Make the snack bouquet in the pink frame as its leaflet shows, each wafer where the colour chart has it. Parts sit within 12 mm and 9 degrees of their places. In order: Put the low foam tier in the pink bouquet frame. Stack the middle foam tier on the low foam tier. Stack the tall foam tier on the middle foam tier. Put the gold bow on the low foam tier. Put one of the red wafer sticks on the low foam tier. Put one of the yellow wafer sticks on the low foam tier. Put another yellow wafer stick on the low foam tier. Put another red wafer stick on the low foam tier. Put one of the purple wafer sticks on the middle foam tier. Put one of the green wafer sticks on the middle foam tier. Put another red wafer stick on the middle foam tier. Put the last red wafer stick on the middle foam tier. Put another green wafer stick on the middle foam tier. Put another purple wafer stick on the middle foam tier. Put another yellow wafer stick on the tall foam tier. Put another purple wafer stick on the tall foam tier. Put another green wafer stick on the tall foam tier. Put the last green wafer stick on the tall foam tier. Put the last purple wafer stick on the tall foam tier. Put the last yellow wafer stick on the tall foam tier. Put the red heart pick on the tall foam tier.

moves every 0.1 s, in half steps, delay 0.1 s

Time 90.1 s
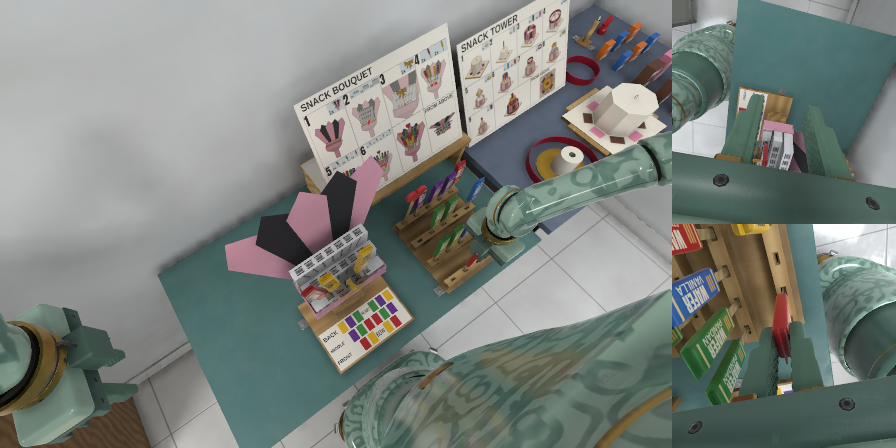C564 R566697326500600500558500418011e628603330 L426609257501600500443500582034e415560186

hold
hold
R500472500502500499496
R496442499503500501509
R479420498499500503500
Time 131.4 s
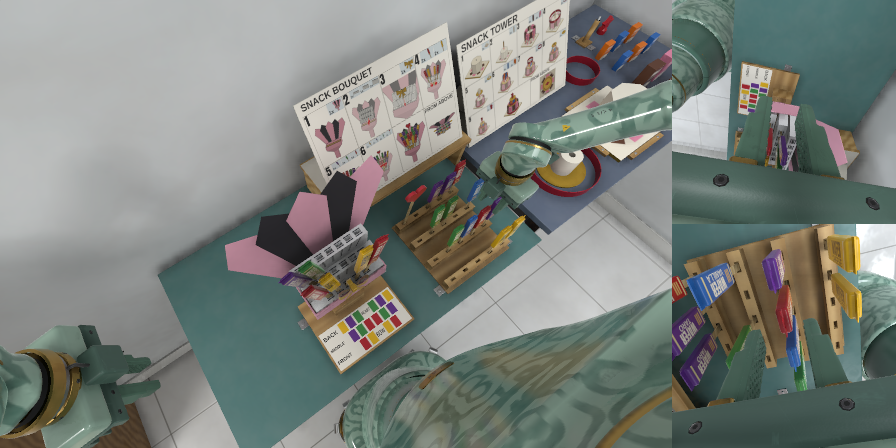C564 R574686353500600501558500418034e628585337 L429618257514598512443499582022e416566179

R502538499
R501540497501498502497
R505532494
R506522492500500500497
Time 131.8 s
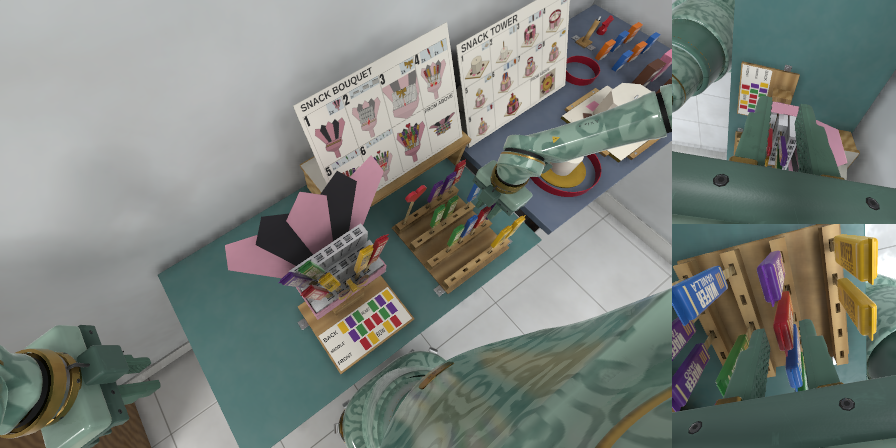C564 R574695352499600501558501419027e625589337 L429618257514598512443499582022e416566179

hold
R501502497500500500497
hold
R500500500500500500497
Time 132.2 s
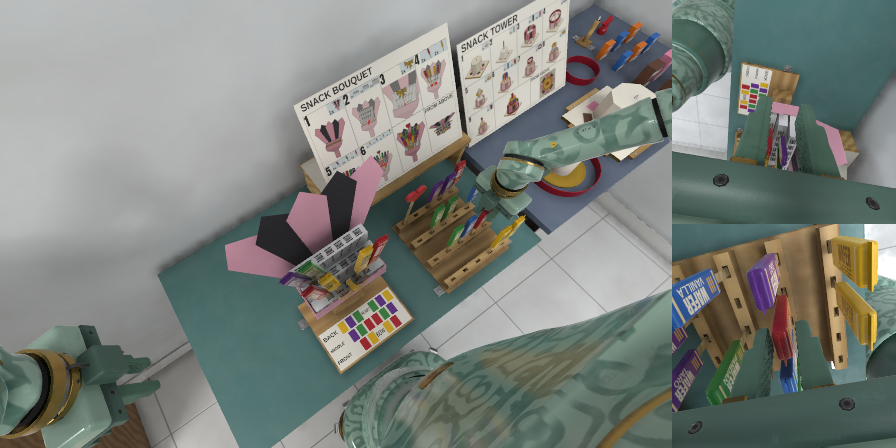C564 R575697352499600501558501419021e625590337 L429618257514598512443499582022e416566179

hold
R500500500500500500497
hold
R502498499500500500497
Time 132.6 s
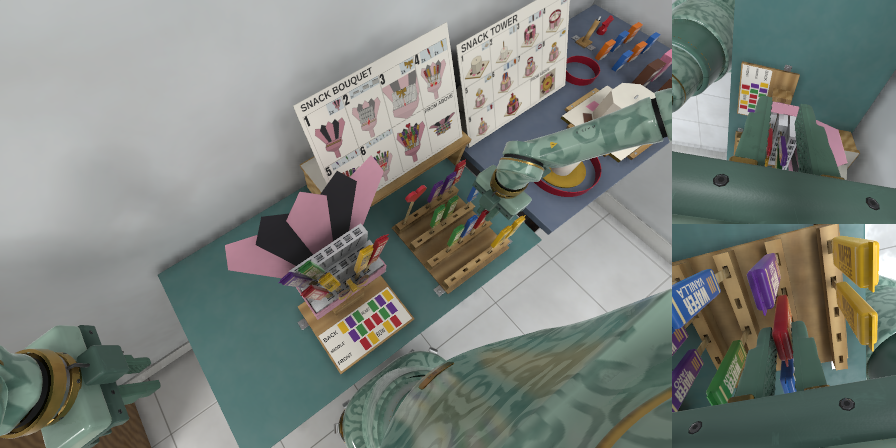C564 R575697352499600500558501419015e625590337 L429619257514598512443499582022e416566179

hold
R500500500502500499497
hold
R500500500500500500500
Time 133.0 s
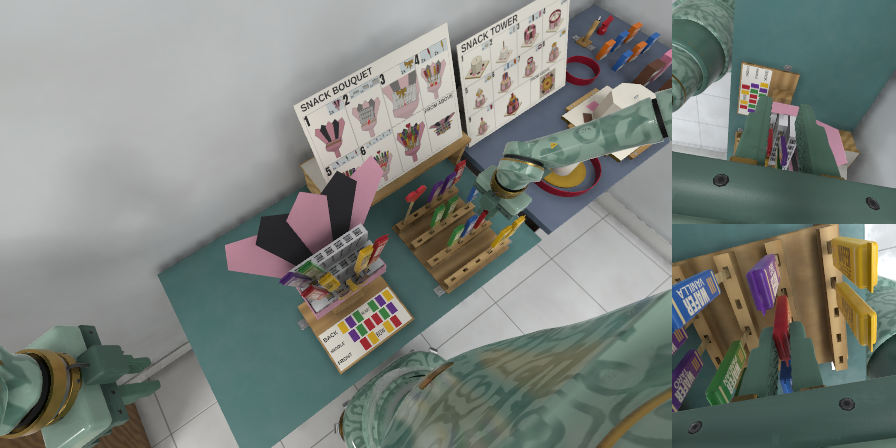C564 R575697351499600501558501419011e625590337 L429618257514598512443499582022e416566179

R500498500
hold
hold
hold
R500474500e509482501
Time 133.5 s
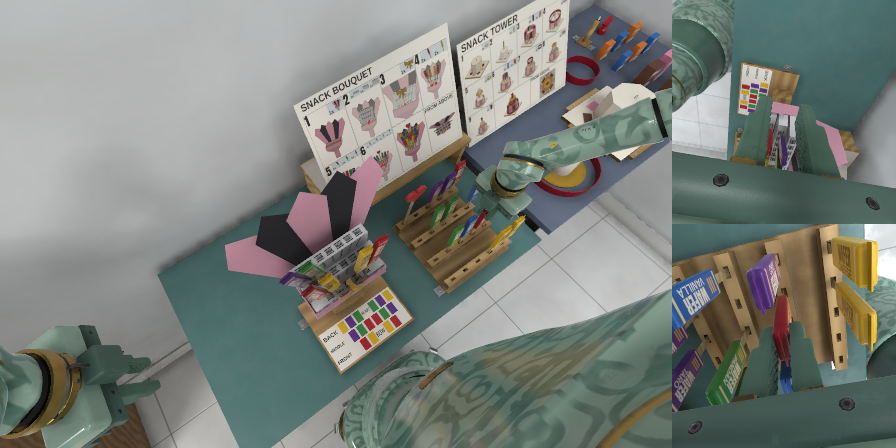C564 R575697352499600501558501419011e625590337 L429618257514598512443499582022e416566179

R500444500e522466497
R501420497e533458492
R501406497
R501400497
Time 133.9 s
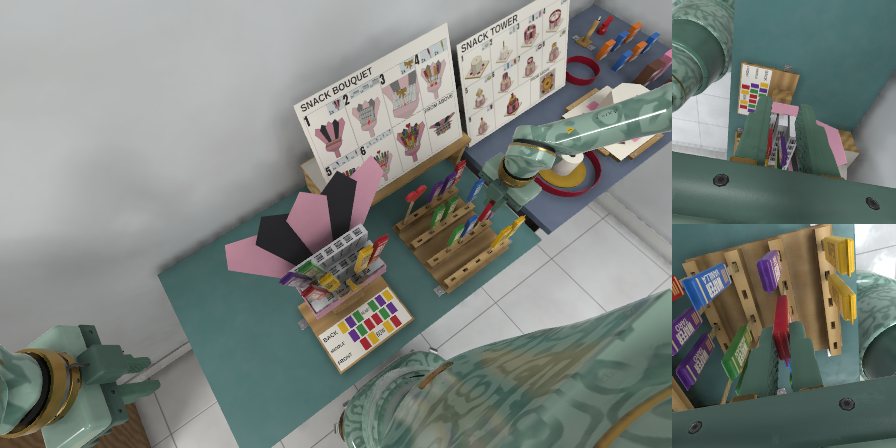C564 R575683352499600501558502419011e629584336 L429619257514598512443499582022e416566179

R499394498
R497394497
R492398496
R474406489
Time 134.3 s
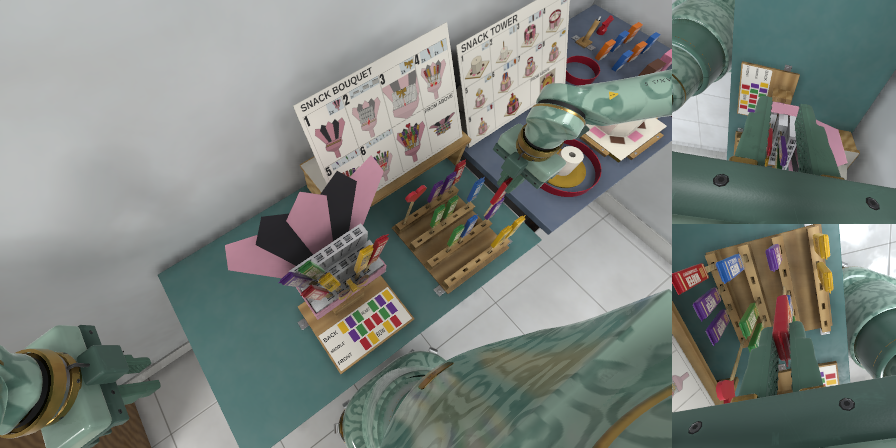C564 R575660351499600502558502419011e638576332 L429618257514598512443499582022e416566179

R450416482
R427436475e455482535 L500500500
R413456469e431486547
R406470467e415490550
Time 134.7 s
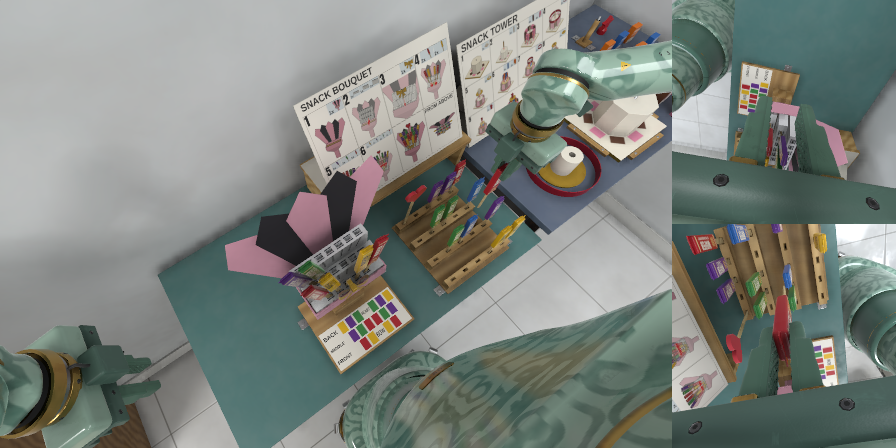C564 R565645348499600502558502418011e635572334 L429618257514598512443499582022e416566179

R403476466
R403476466499500498500
R405478465
R405478465
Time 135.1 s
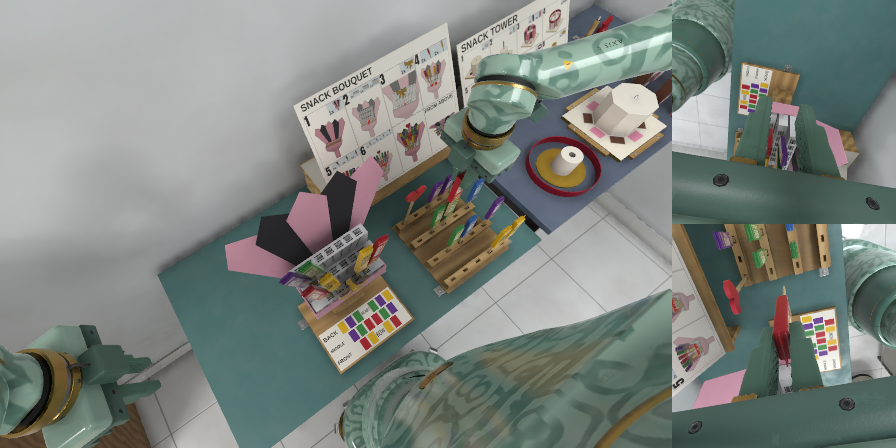C564 R542639339501600501558501418011e615570344 L429619257514598512443499582022e416566179

R403476466
R403476466
R405478465500498500500
R406484461e396488495
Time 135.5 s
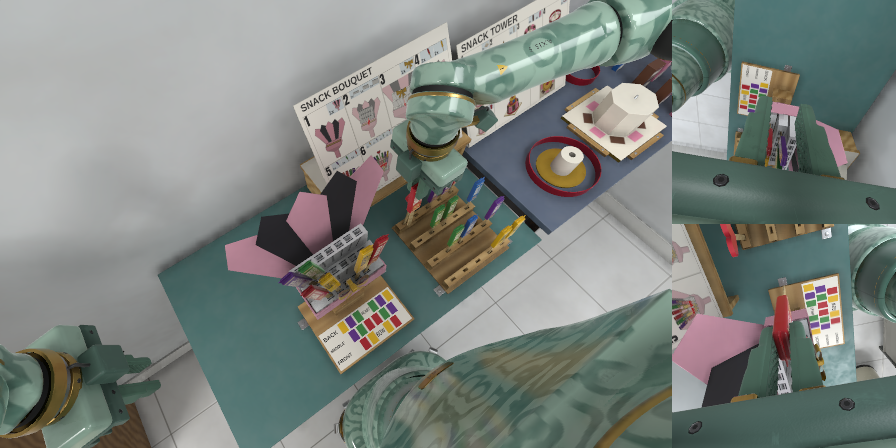C564 R520634331501600501558500419011e593569349 L429619257514598512443499582022e416566179

R408488456502500499500
R411496451
R414502446502500499500
R417506444501500497500
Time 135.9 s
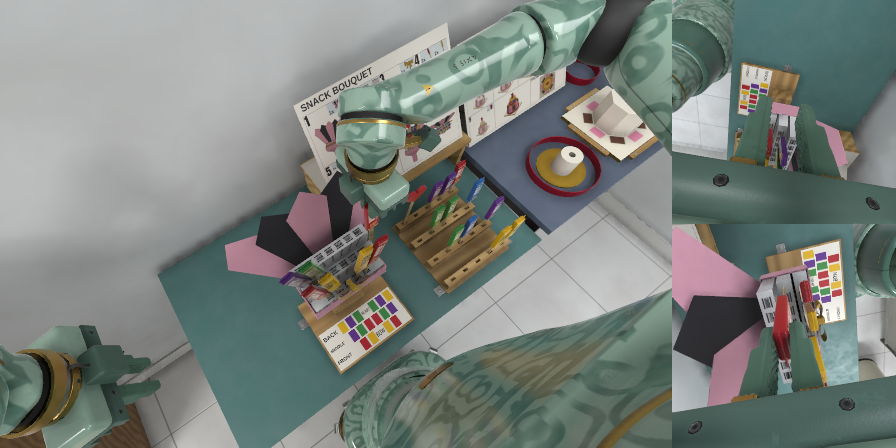C564 R500632321503600502558500419011e569568346 L429619257514598511443499582022e416566179

R422506445503500497500
R437506453
R454504466
R476502483
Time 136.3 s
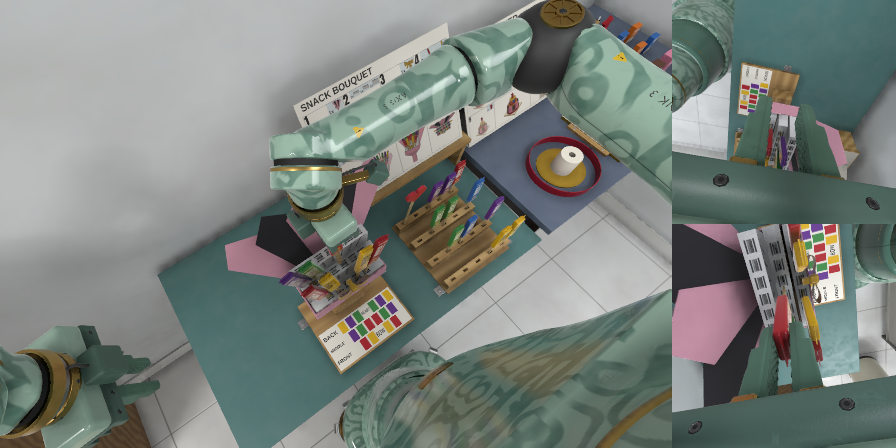C564 R485633310505600504558500419011e549569337 L429619257514598512443499582022e416566179

hold
hold
hold
R500510500503500501500
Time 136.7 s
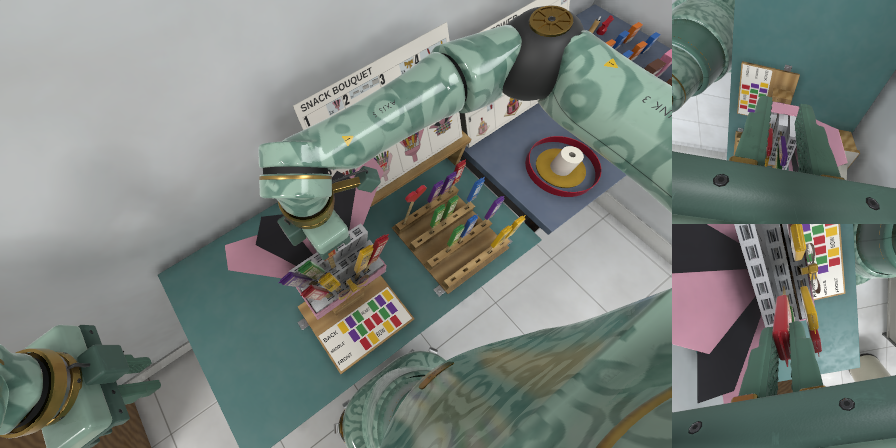C564 R483634308504600504558501419011e546569335 L429619257514598512443499582022e416566179

R502522499504500501500
R504526499
R502526499
R503530501
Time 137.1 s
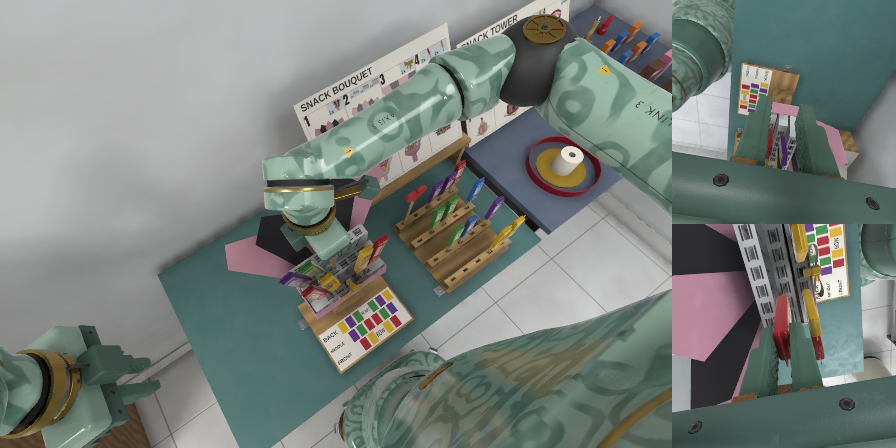C564 R483637308504600505558502419011e546571335 L429619257514598512443499582022e416566179

R503534501
R503534501
R503528501
R503516501
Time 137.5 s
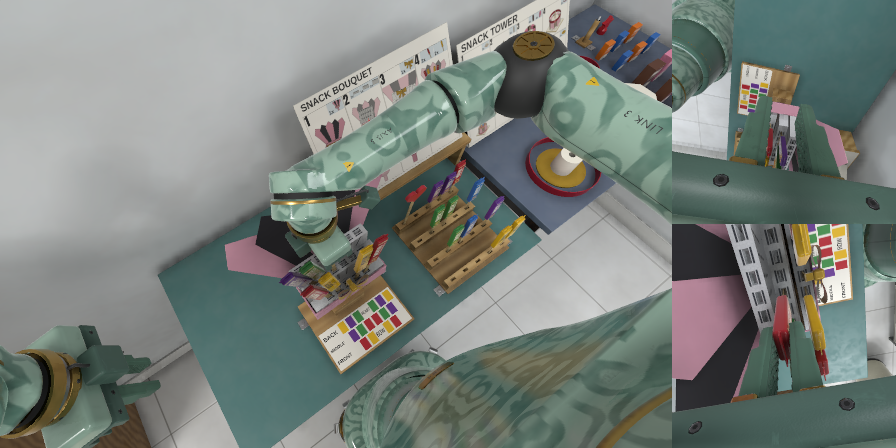C564 R483645309504600505558502419011e546576335 L429619257514598512443499582022e416566179

hold
hold
hold
R500500500500500500511
hold
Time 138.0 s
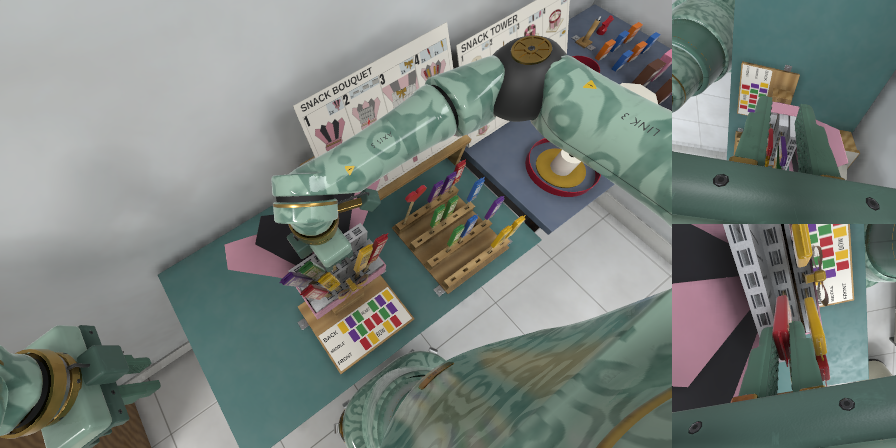C564 R483647309504600505558502419011e546577335 L429619257514598512443499582022e416566179

hold
hold
hold
hold
R501470497
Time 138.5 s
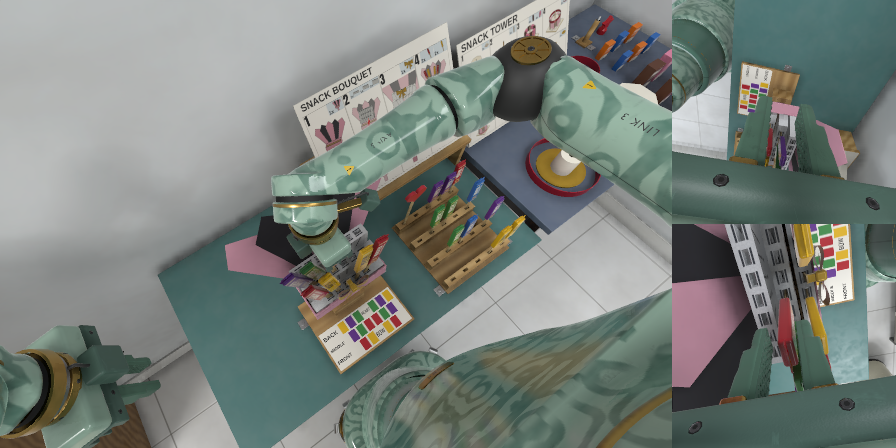C564 R483647309504600505558502419022e546577335 L429619257514598512443499582022e416566179

R504446501
R527464525
R554498550
R569522566498500501500
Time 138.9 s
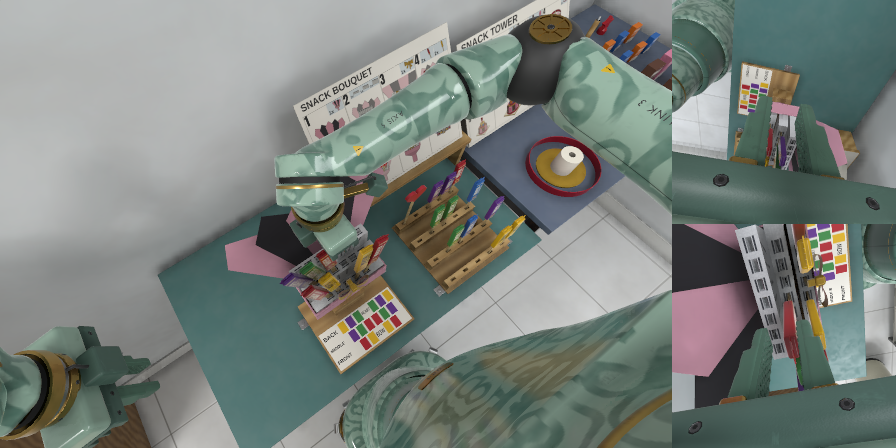C564 R485640311504600506558502419022e549573337 L429619257514598512443499582022e416566179

R574536569498500501512
R574540567498500501500
R571540566
R569540566499500503500
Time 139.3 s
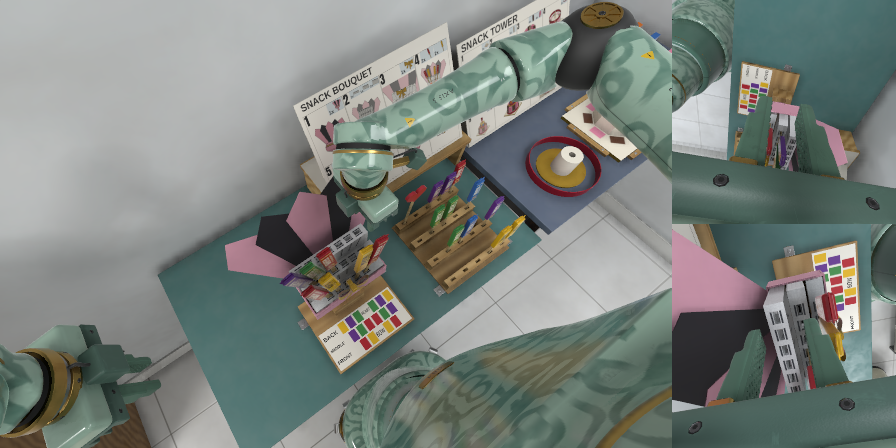C564 R503648328503600504558502419034e567576345 L429619257514598512443499582022e416566179

R571538566
R572540568
R570540568500502500500
R571540566
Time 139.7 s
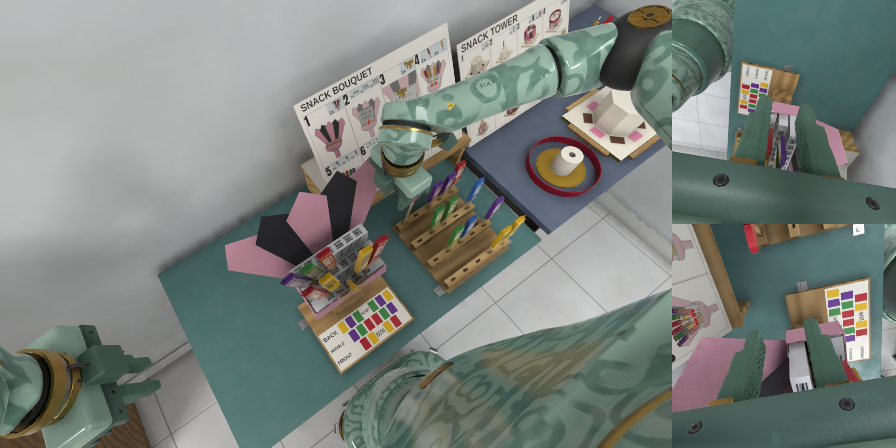C564 R518657343502600503558502419034e584579348 L429618257514598512443499582022e416566179

R572538568499500503500
R572538568
R571538566
R571540566500500500500e540506494
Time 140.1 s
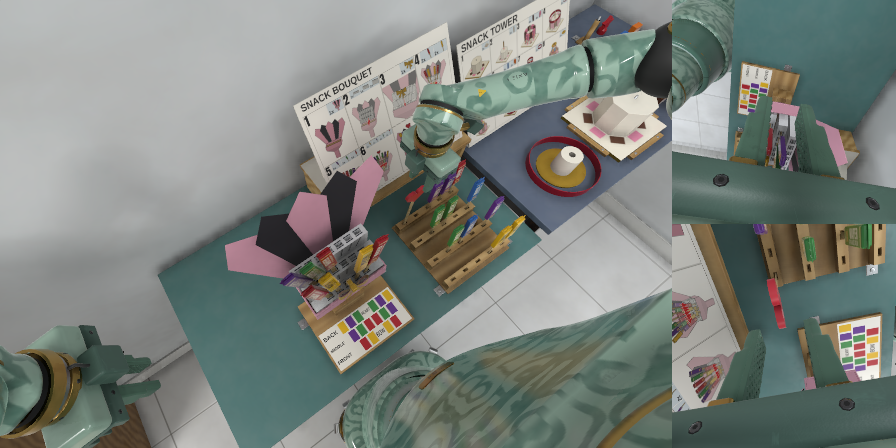C564 R534666358501600502558501419034e598582347 L429618257514598512443499582022e416566179

R569540566
R569538566499500503500
R571538566
R571542566
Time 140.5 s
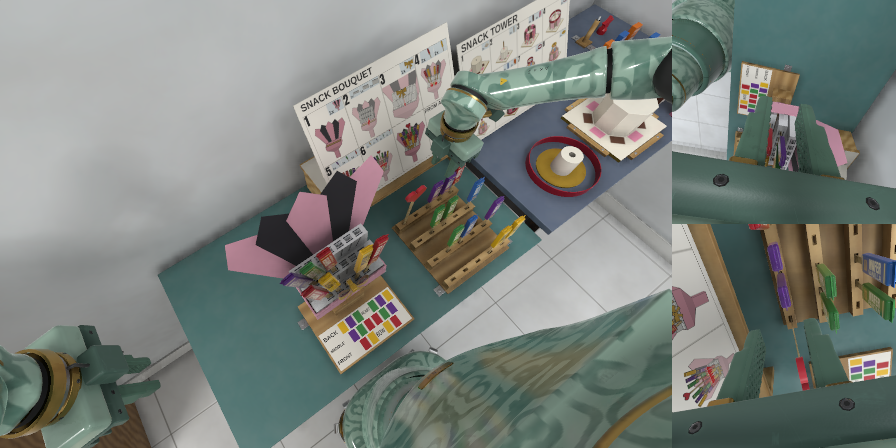C564 R549675373500600501558501419034e606585345 L429619257514598512443499582022e416566179

R565544559
R555542548
R541536531
R524520516
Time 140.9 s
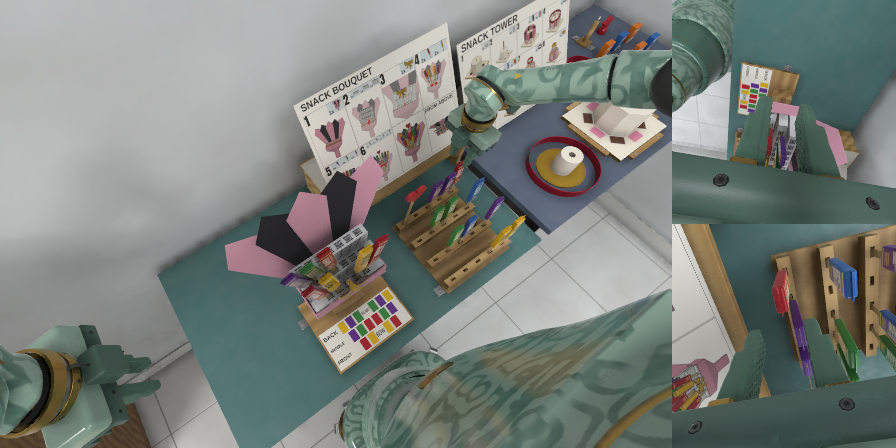C564 R562684384500600501558501419034e609590344 L429619257514598512443499582022e416566179

hold
hold
hold
hold
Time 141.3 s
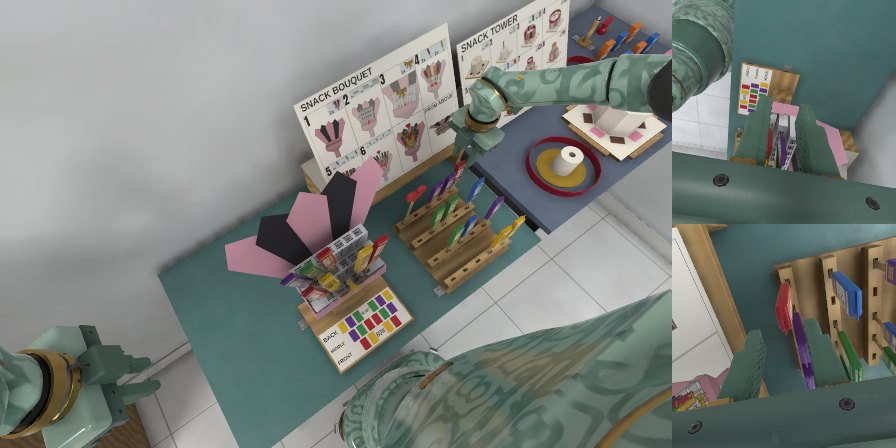C564 R564686386500600501558501419034e608591343 L429619257514598512443499582022e416566179

R500500500
R500508500501502502497
R500522500
R502532499
R504540499498500501497
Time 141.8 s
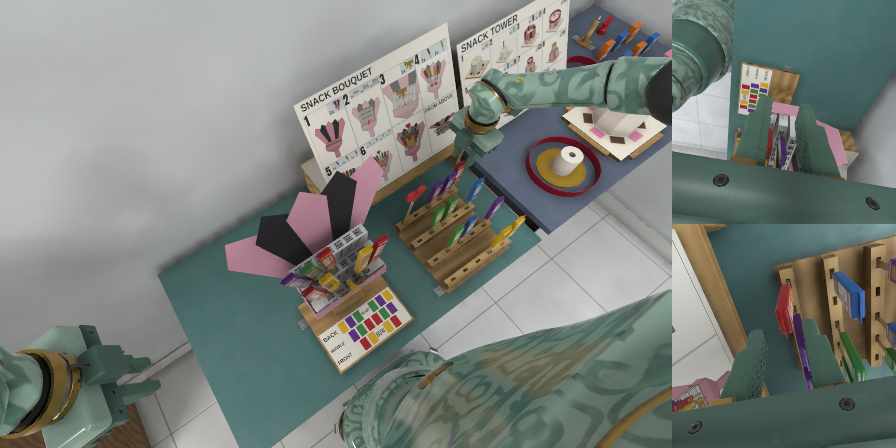C564 R564687386499600501557502418031e608593343 L429619257514598512443499582022e416566179

R504536499
R505528494500500500497
R506516492
R503506495502500499497
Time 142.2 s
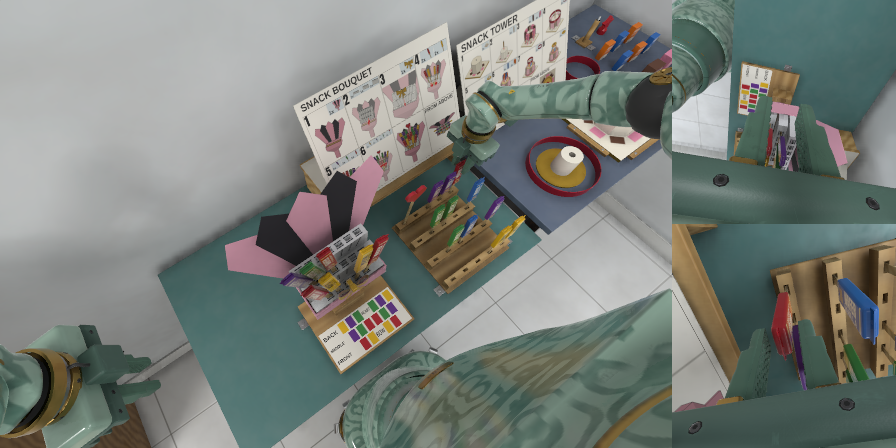C564 R565696385499600500557501418025e605598342 L429619257514598512443499582022e416566179

hold
R500498500500500500497
R500498500
R500500500500500500497
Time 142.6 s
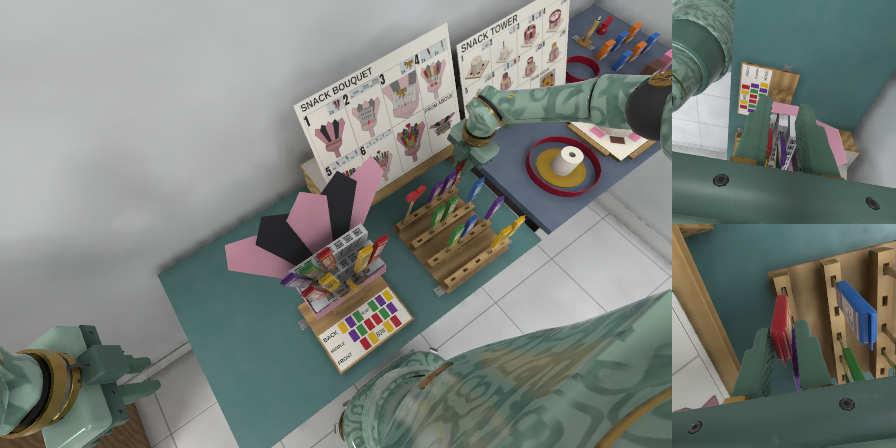C564 R565697385499600501557501418019e605598342 L429619257514598512443499582022e416566179

R502500499
R502498499500500500497
R500498500
R500500500500500500497
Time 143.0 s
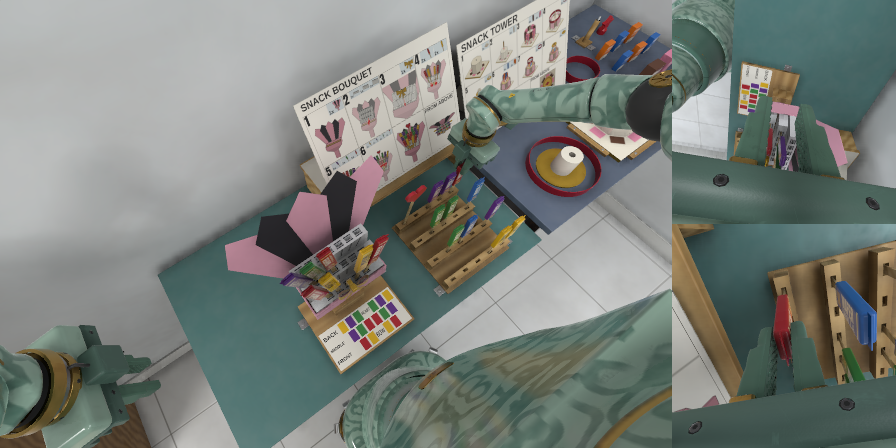C564 R565697385499600501557501418013e605598342 L429619257514598512443499582022e416566179

hold
hold
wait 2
R500474500
R499446498
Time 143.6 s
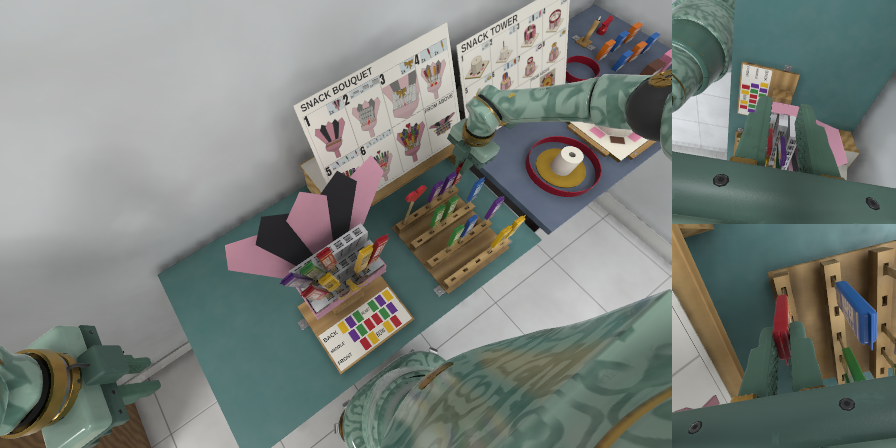C564 R565696385499600501557501418012e605598342 L429619257514598512443499582022e416566179

R499420498
R501404497
R502396499
R499396498e532442500
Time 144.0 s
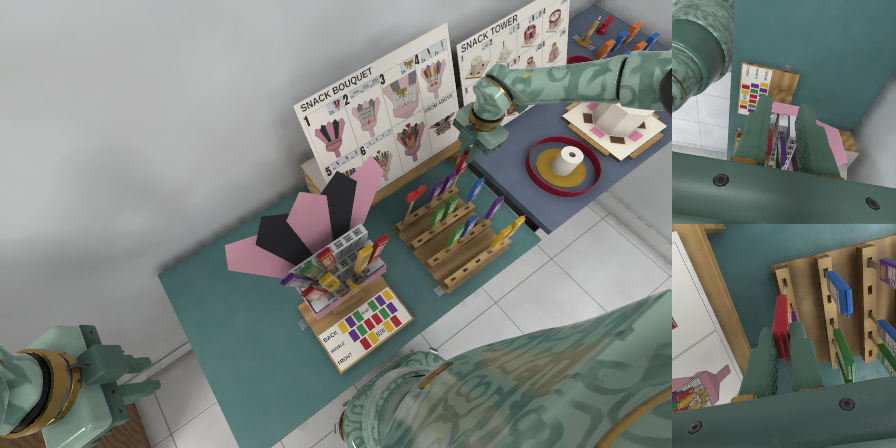C564 R565681385499600501557502418012e613588343 L429619257514598512443499582022e416566179

R497396497498498501500
R493396492
R483404478
R469414462
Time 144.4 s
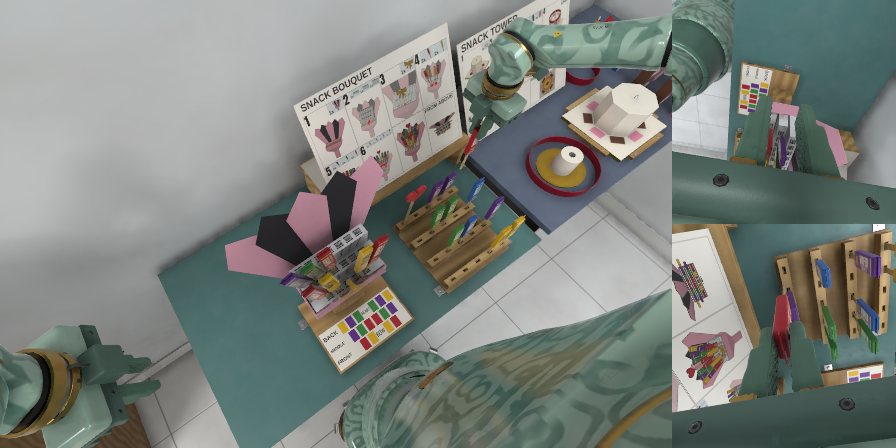C564 R565661384499600501558502418012e619577342 L429619257514598512443499582022e416566179

R451434446498500501500
R439452433496500501500
R433466427497498503500
R432472423
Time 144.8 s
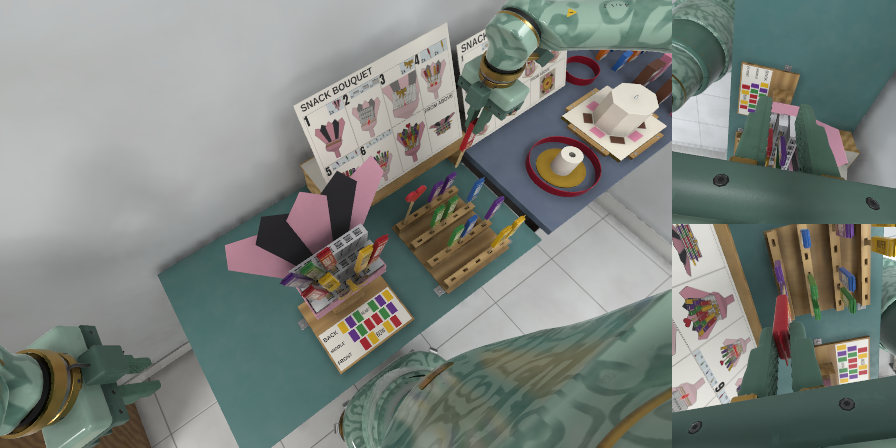C564 R557644375498600501558502418012e620571342 L429619257514598512443499582022e416566179

R431476421497500503500e461490515
R430474424
R430474426497500503500
R432476425
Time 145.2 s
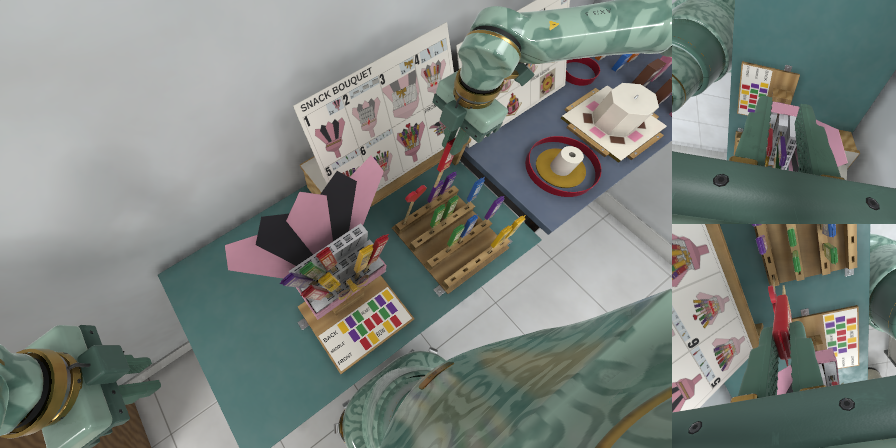C564 R540637356496600500558502419012e613569345 L429619257514598512443499582022e416566179

R430480426
R426482427499498503500
R425488429
R420494433499500503500
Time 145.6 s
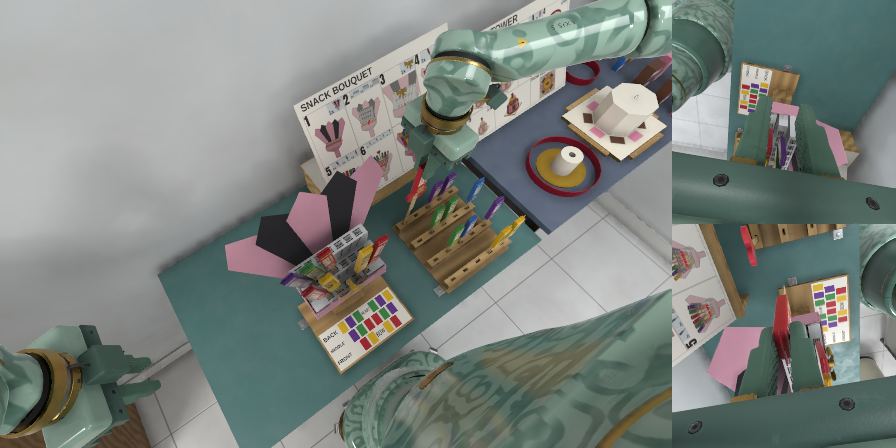C564 R525633340495600499558502419012e599569348 L429619257514598512443499582022e416566179

R417500436e408502500
R417504438
R418506440
R422506445
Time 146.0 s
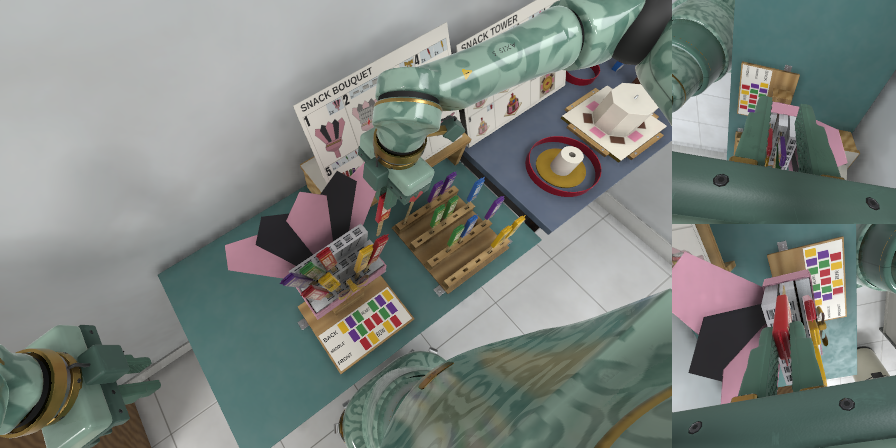C564 R507633325494600498558502419012e579570348 L429619257514598512443499582022e416566179

R436504455
R454502466
R475502481
hold
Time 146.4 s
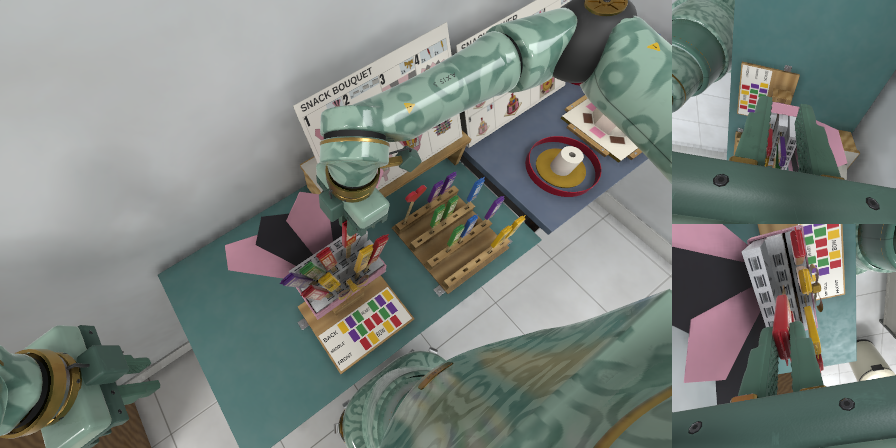C564 R493634315494600498558502419012e562572344 L429619257514598512443499582022e416566179

hold
hold
hold
hold
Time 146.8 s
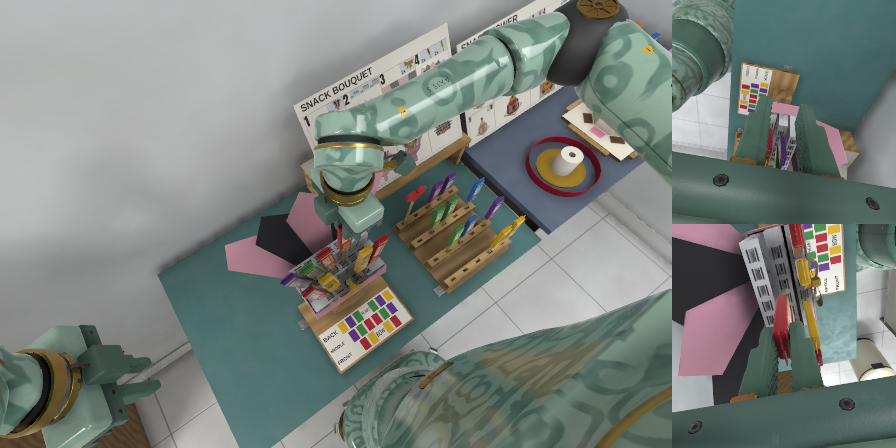C564 R491634314494600498558502419012e561572343 L429619257514598512443499582022e416566179

R500508500
R501516502
R502522499
R500526500
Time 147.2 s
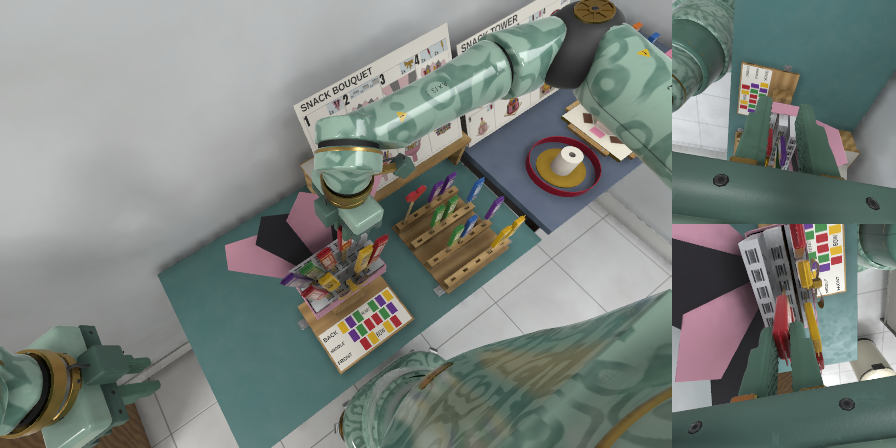C564 R491636314494600498558502419012e561573343 L429619257514598512443499582022e416566179

R497530499
R499534498
R499532498
R499528498
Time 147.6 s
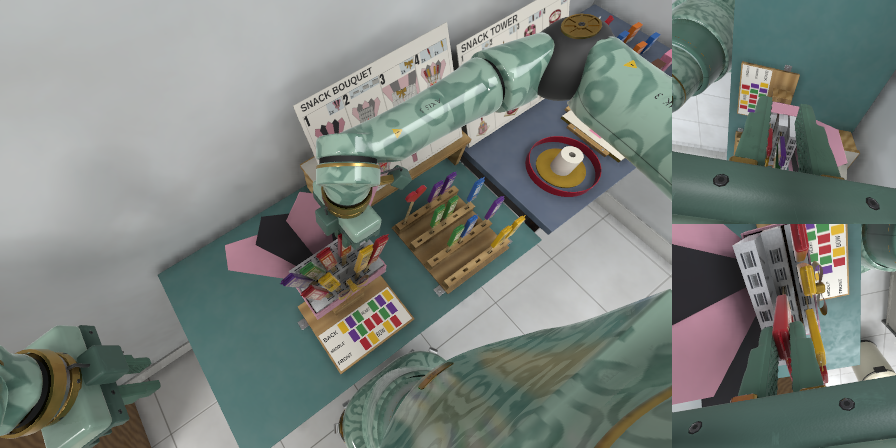C564 R491643314494600498558502419012e561577343 L429619257514598512443499582022e416566179

R500516500
hold
hold
R500498500500500500510
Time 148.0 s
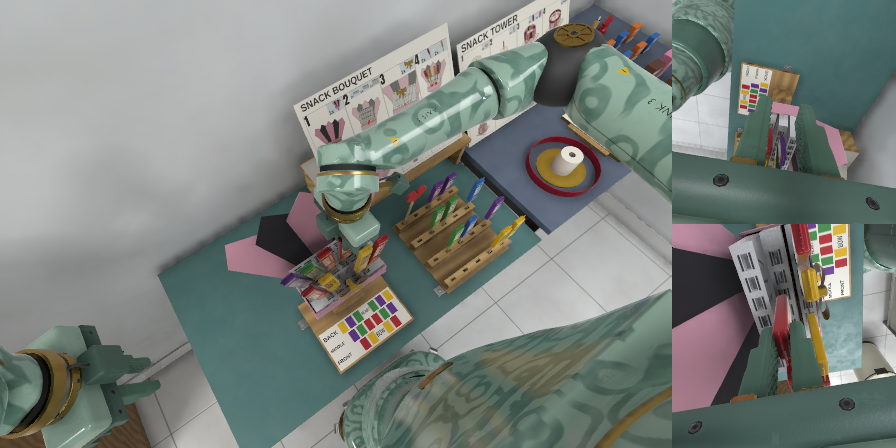C564 R491646314494600498559502419012e561580342 L429619257514598512443499582022e416566179

hold
hold
hold
hold
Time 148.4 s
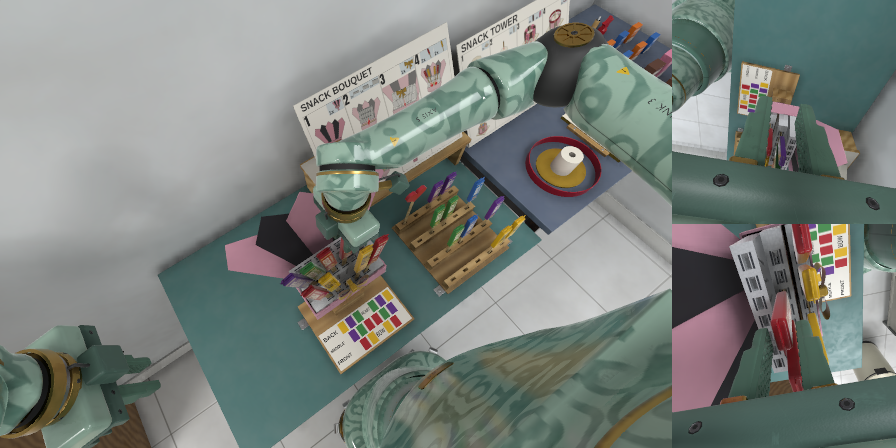C564 R491646314494600498559502419022e561580342 L429619257514598512443499582022e416566179

hold
R504470501
R512448505
R536470522
R561508540499500498500
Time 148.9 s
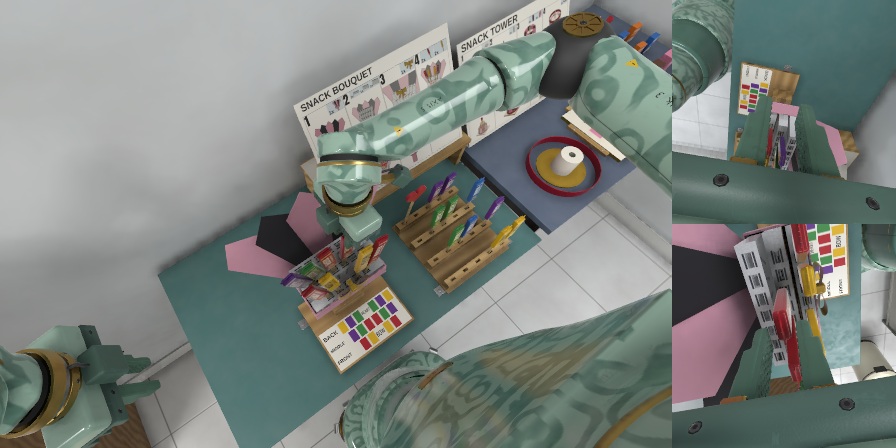C564 R492641315494600498558502419022e562576343 L429619257514598512443499582022e416566179

R574534550501502497500
R577548551501502497512
R577554551501500497500
R577552551501500497500e571512505
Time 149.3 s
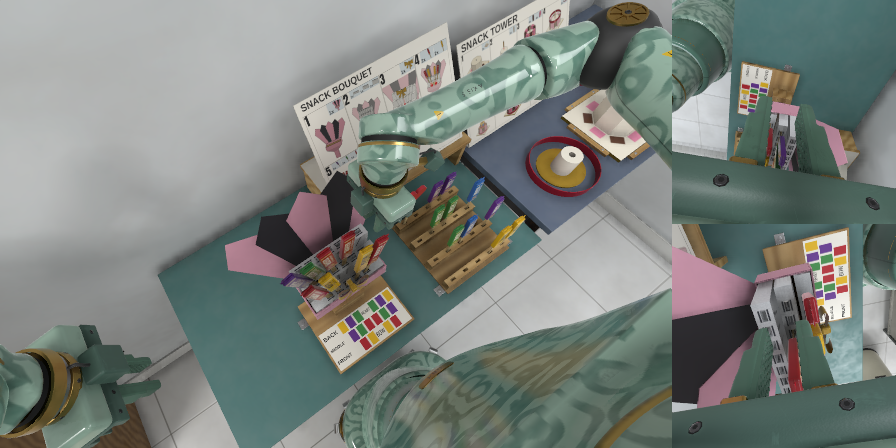C564 R506646325495600498558502418032e577578347 L429619257514598512443499582022e416566179

R577552551501500497500
R577552551501500497500
R575552552501500497500
R575554552503500497500
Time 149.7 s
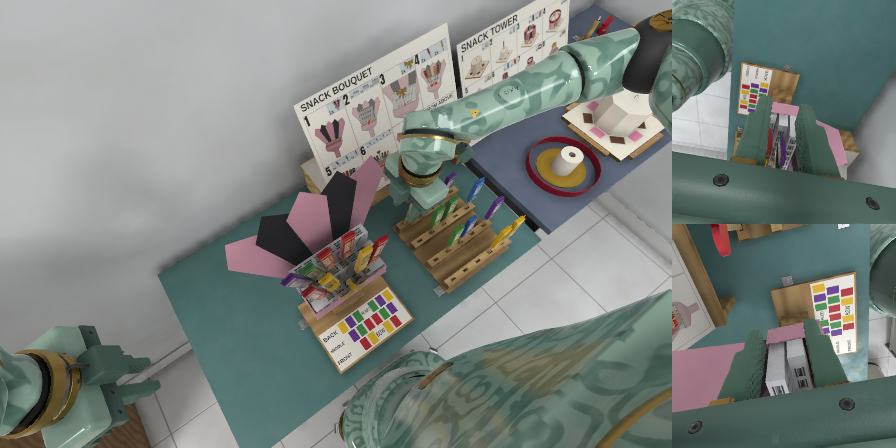C564 R521657335496600499558501419034e593581348 L429619257514598512443499582022e416566179

R574554550
R574556548501502497500
R564564545501502497500
R554572538501500497500
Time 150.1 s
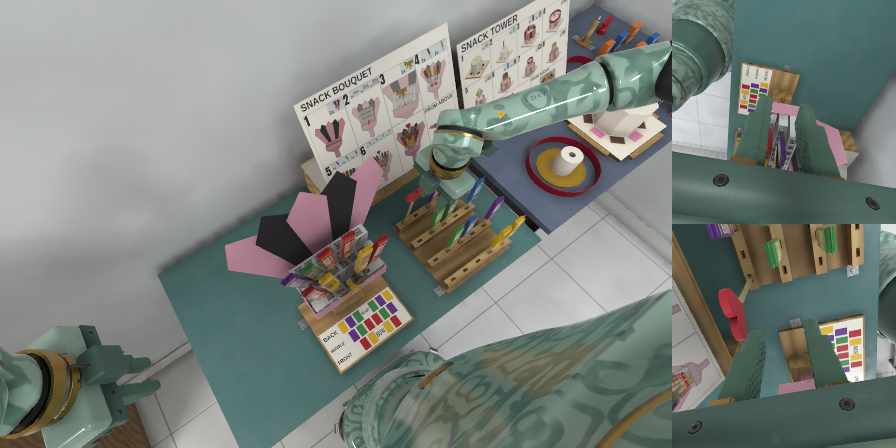C564 R539671348498600500558501418034e606585345 L429619257514598512443499582022e416566179

R540568527e506522494
R527554519
R513530508
hold
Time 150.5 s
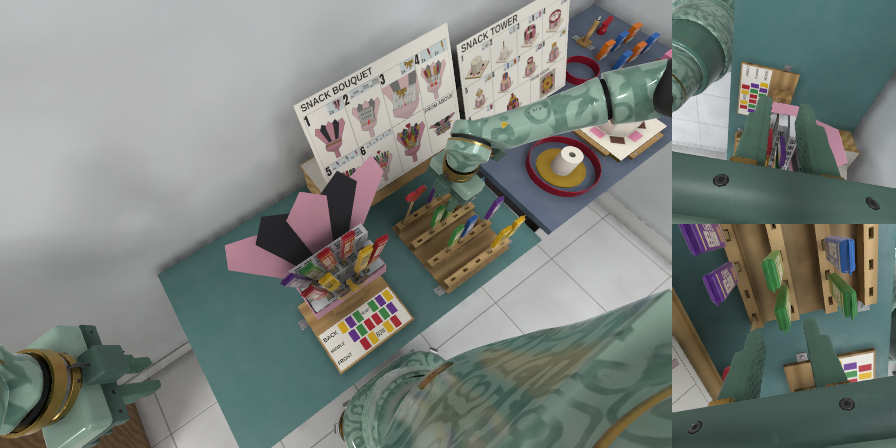C564 R548685354500600500558500418034e609590343 L429619257514598512443499582022e416566179

hold
hold
hold
hold
R497512499500500500497
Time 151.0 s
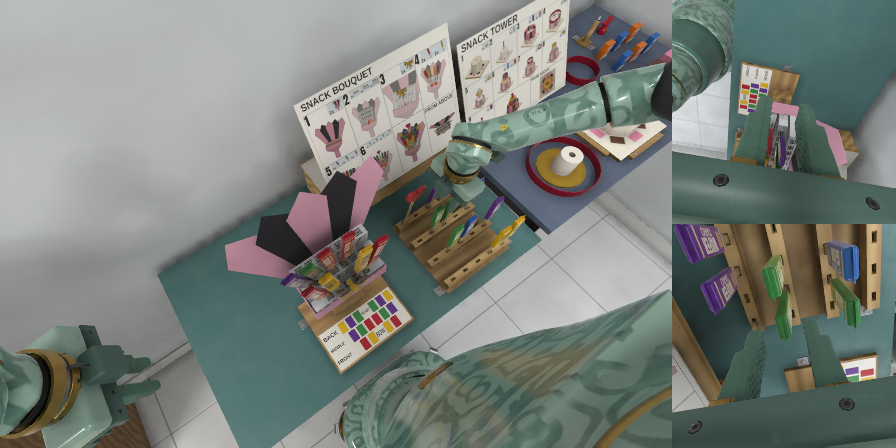C564 R549686354499600501558501418034e609591343 L429619257514598512443499582022e416566179

R495528497
R492536496
R494536495503500501500
R500530494
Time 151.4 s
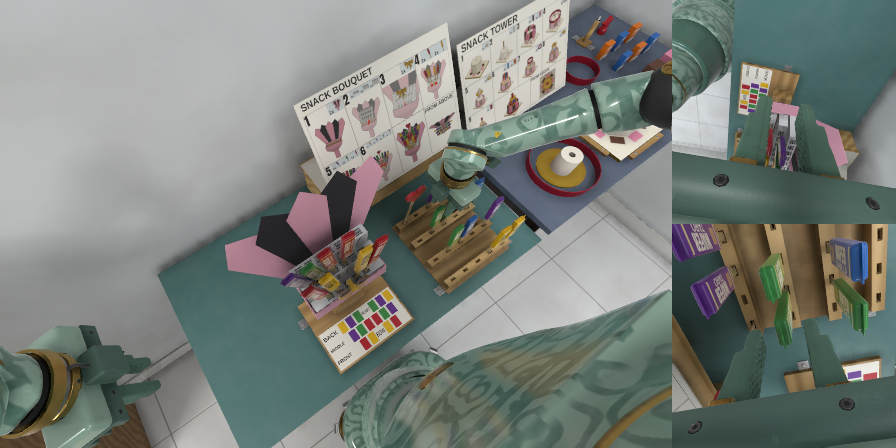C564 R548691354500600500558500418034e606594343 L429619257514598512443499582022e416566179

R504520492
R503510495500500500497
hold
R500500500500500500497
